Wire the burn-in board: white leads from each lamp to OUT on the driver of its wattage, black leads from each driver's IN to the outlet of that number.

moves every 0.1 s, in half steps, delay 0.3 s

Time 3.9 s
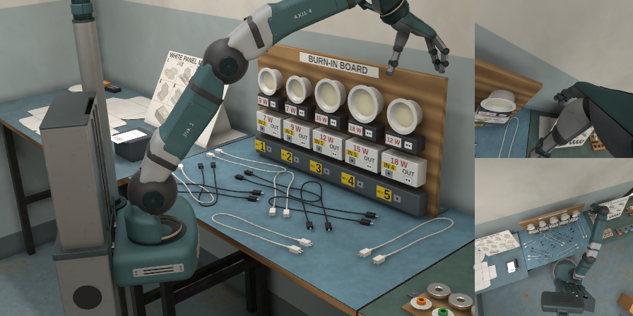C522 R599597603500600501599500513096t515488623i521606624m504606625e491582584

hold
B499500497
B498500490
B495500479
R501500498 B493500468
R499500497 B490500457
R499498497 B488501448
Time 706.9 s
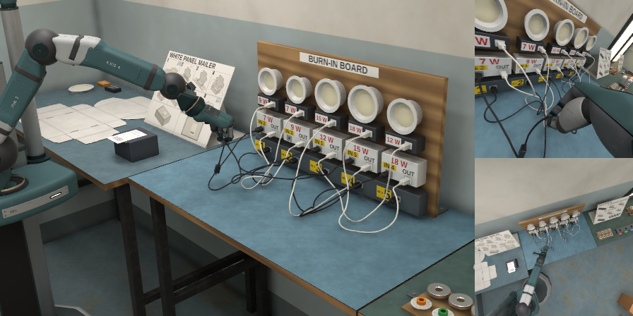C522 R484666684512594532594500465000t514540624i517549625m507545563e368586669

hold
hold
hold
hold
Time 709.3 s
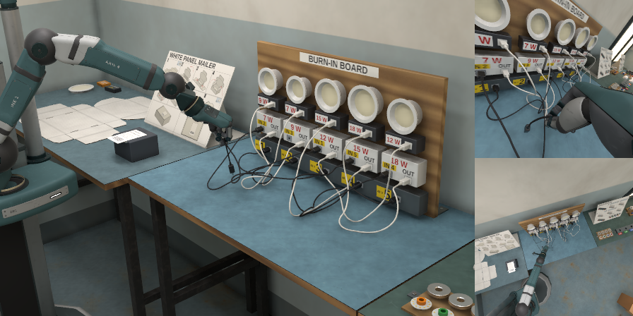C522 R484666685511594532594500466000t514540624i517549625m507545563e367586669

hold
hold
hold
hold
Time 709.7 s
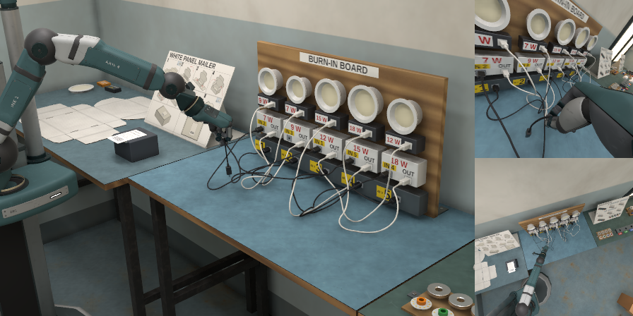C522 R484666685511594532594500466000t514540624i517549625m507545563e367586669

hold
hold
hold
hold
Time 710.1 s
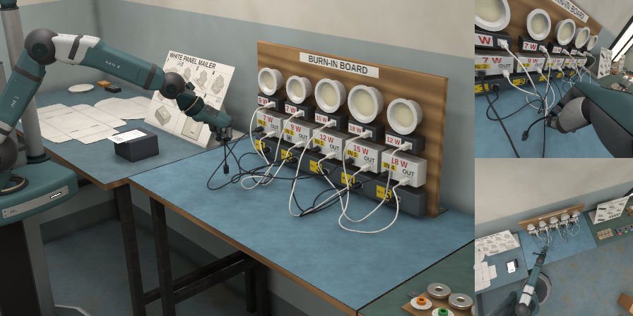C522 R484666685511594532594500466000t514540624i517549625m507545563e367586669

hold
hold
hold
hold
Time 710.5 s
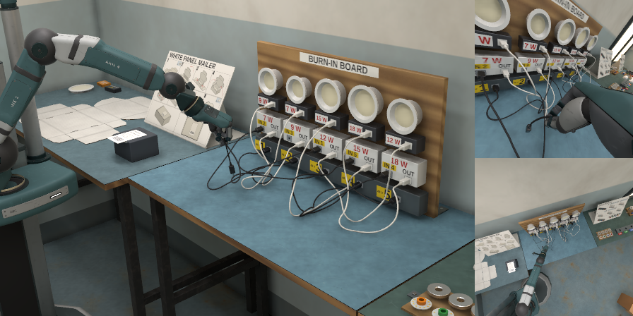C522 R484666685511594532594500466000t514540624i517549625m507545563e367586669

hold
hold
hold
hold
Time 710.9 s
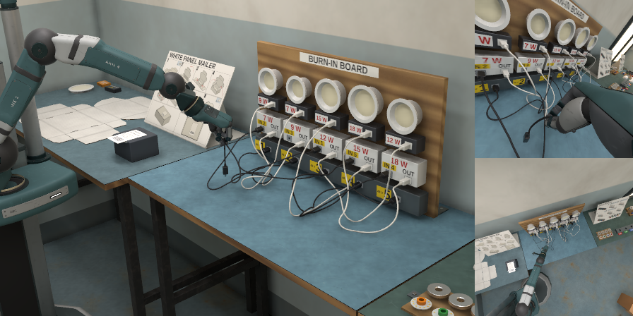C522 R484666685511594532594500466000t514540624i517549625m507545563e367586669

hold
hold
hold
hold
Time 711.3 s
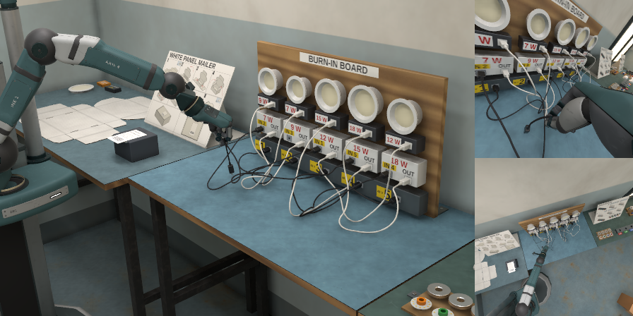C522 R484666685511594532594500466000t514540624i517549625m507545563e367586669

hold
hold
hold
hold
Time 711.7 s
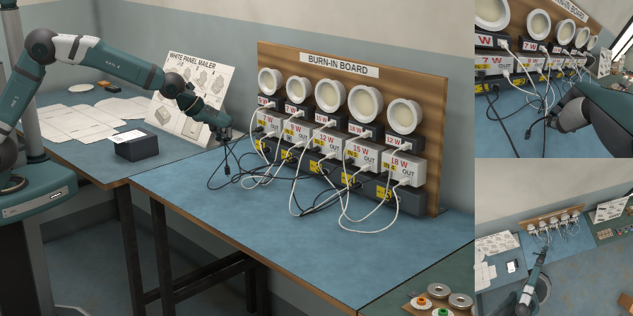C522 R484666685511594532594500466000t514540624i517549625m507545563e367586669

hold
hold
hold
hold
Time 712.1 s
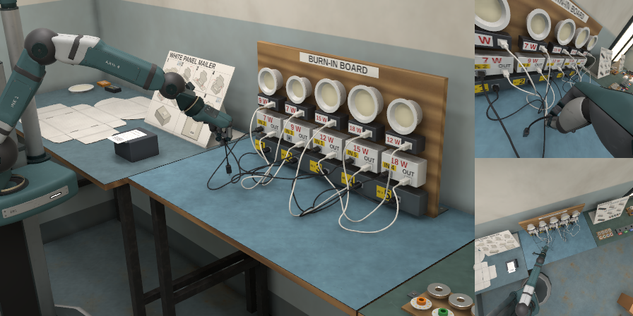C522 R484666685511594532594500466000t514540624i517549625m507545563e367586669

hold
hold
hold
hold
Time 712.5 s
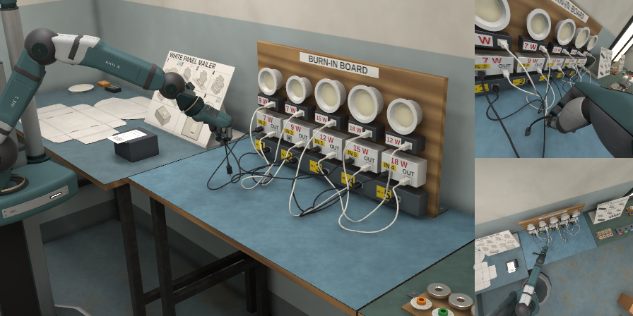C522 R484666685511594532594500466000t514540624i517549625m507545563e367586669

hold
hold
hold
hold
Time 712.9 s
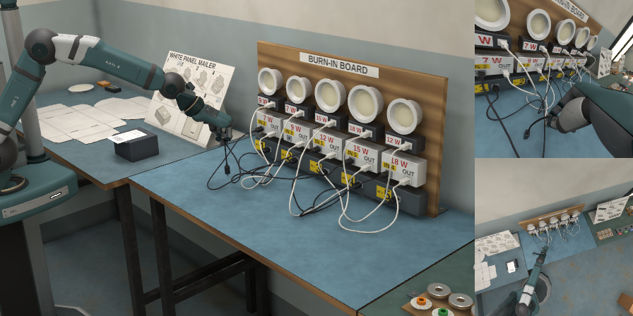C522 R484666685511594532594500466000t514540624i517549625m507545563e367586669

hold
hold
hold
hold
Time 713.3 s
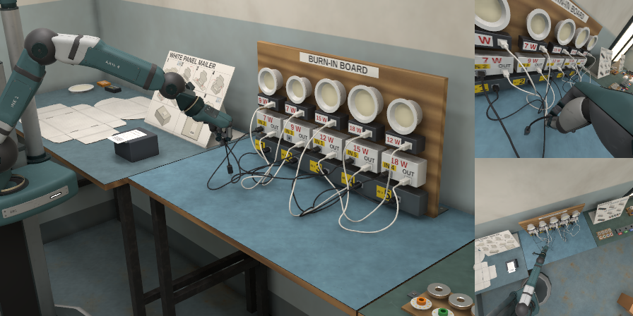C522 R484666685511594532594500466000t514540624i517549625m507545563e367586669

hold
hold
hold
R508506507501500498500
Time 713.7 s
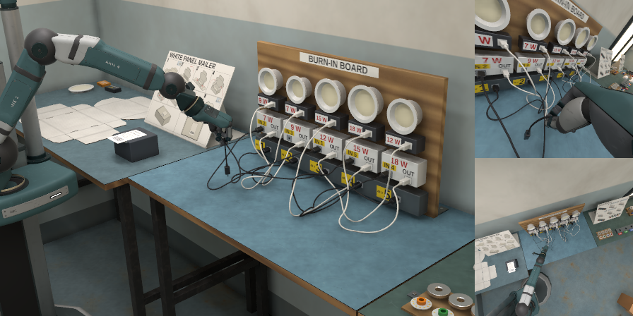C522 R484666685511594532594500466000t514540624i517549625m507545563e367586669

R517512513501498498500
R520518514
R514520509502500501500
R497520497505506498500
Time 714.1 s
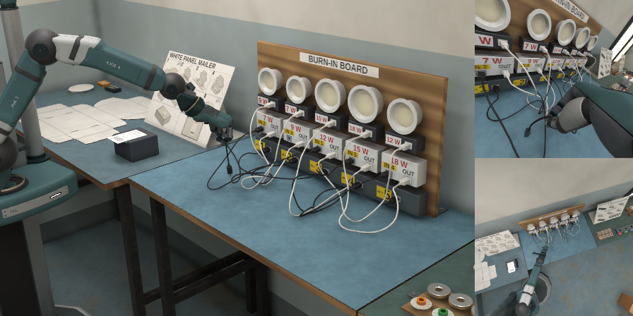C522 R485667686512594532594500466000t514540624i517549625m507545563e368586669

R481522482506510496500
R474524473508512496500
R472524472508512496500
R473526475507512498500
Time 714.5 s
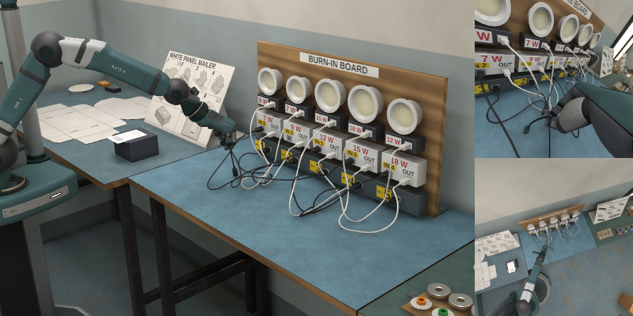C522 R487671687512593533594500465000t514540624i517549625m507545563e371588670

R474528473505512498500
R476530474505510498500
R477530475505510498500
R477530476505510498500
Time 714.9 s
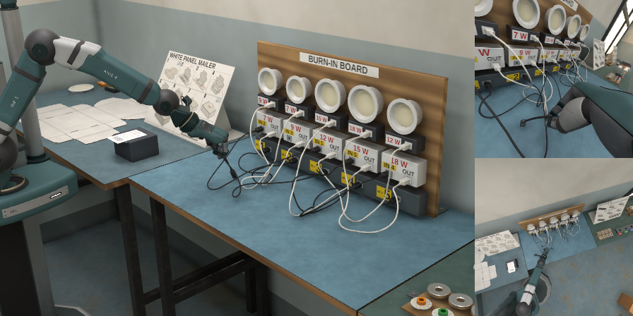C522 R482676682518591537590500457000t514540624i517549625m507545563e368586668

R479532477505510498500
R479534477503510497500
R479534477503508497500
R480534478503508497500
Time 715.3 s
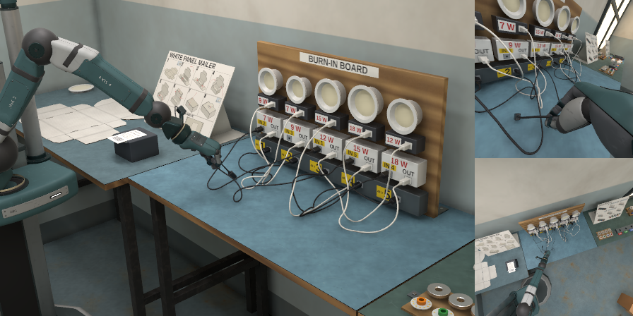C522 R476683677523589539587500450000t514540624i517549625m507545563e367586666

R480534478503508497500
R480536478503508499500
R482532480503506499500
R490520488
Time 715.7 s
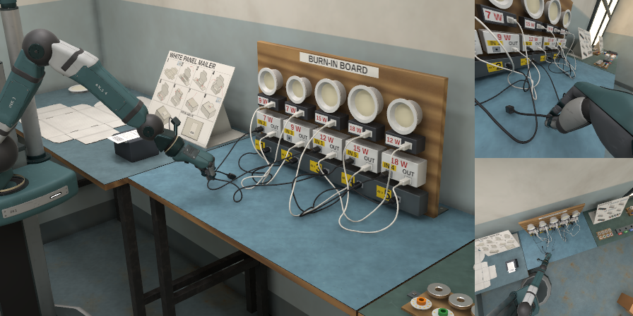C522 R473689673526588540584500446000t514540624i517549625m507545563e367586665

R496508494
hold
hold
hold
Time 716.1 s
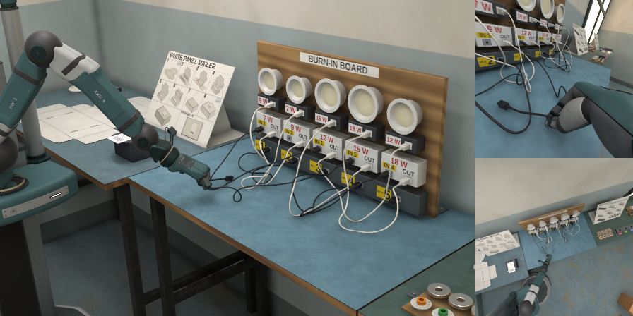C522 R470695669529587541581500442000t514540624i517549625m507545563e369587664

hold
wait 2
Rt503511496i502490496m500499501
Rt502501499i500501500m500499505
Rt501490500i498514501m500498510
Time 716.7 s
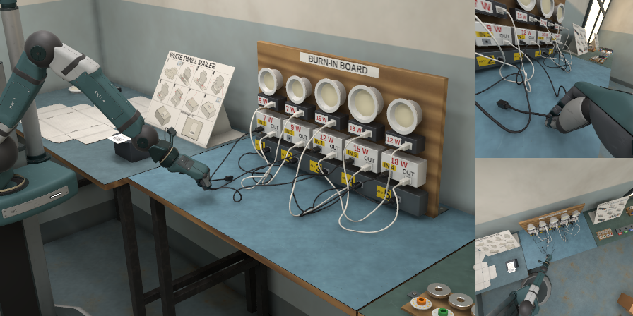C522 R470695669529587540581500442000t514540624i517549625m507545563e369587664

Rt501486500i497521501m500500508
Rt501486500i498517499m500500506
Rt500493500i499508499
Ri500501499
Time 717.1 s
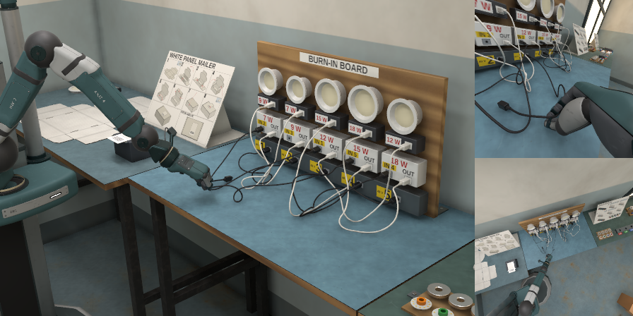C522 R470695669529587540581500442000t515536624i516556626m507543570e369587664

Ri500499500m500500501
hold
hold
R500492500
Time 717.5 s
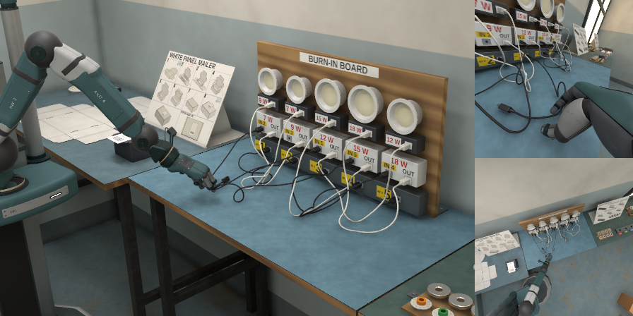C522 R470695669529587540581500442015t515526624i515568625m507544574e369587664

R502476501
R506464507503502497500
R511460517509506493500
R517466528515508488500
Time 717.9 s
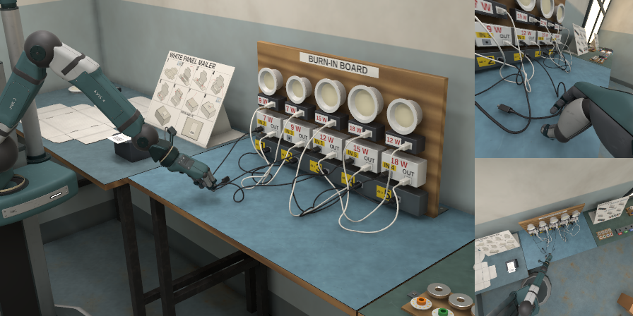C522 R470695669529587540581500442015t515526624i515568625m507544574e369587664

R522470534519510484500
R519478528518510485500
R511488517
hold
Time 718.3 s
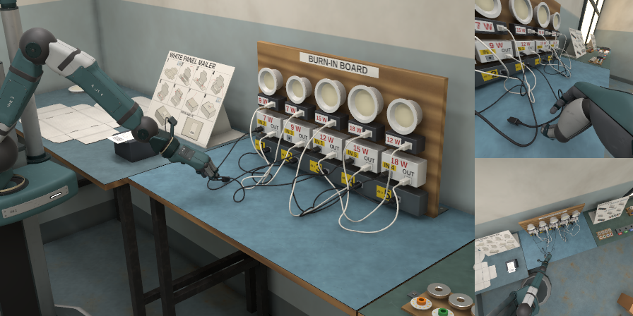C522 R473687673536582545579499439015t515526624i515568625m507544574e366585665

hold
hold
hold
hold
